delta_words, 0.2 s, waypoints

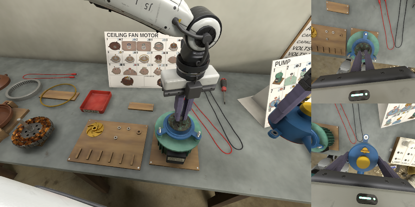R 375 299 213, 0 100 0, 99 0 -12, 108. L 80 356 269, 0 100 0, 98 0 18, 12. Base. Head 15 48. Camera 561, 0 74 67, 100 0 0

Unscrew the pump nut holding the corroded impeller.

R up 4 tipaway 0 close 10 L near 1 ccw 29 close 12 B500500500 E501500
